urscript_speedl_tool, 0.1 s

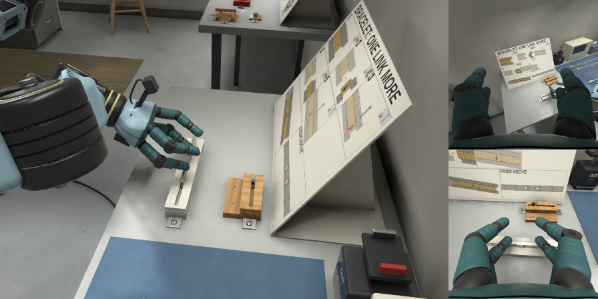R -51 454 609, 87 49 -4, -4 0 -100, 40, tips 19 -29 132, 19 27 132, -19 29 132, -19 -28 132. L -171 135 838, 89 30 -36, -41 15 -90, 112, tips 19 66 131, 19 -66 131, -19 -66 131, -19 66 131. Base. Camera 527, 2 60 80, 100 -3 0

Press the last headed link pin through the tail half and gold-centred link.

speedl(in_tool([0.027, -0.012, -0.177, 0.01, 0.34, 0.01]), a=5) # right
rq_move(114) # right
set_thumb([0.000, 0.000, 0.000]) # right
set_index([0.000, 0.000, 0.000]) # right
set_middle([0.000, -0.013, 0.001]) # right
set_ring([0.000, 0.016, 0.004]) # right
speedl(in_tool([0.000, 0.000, 0.000, 0.00, 0.00, 0.00]), a=5) # left
rq_move(0) # left
set_thumb([0.000, 0.000, 0.000]) # left
set_index([0.000, 0.000, 0.000]) # left
set_middle([0.000, 0.000, 0.000]) # left
set_ring([0.000, 0.000, 0.000]) # left
set_base([0.000, 0.000, 0.00])
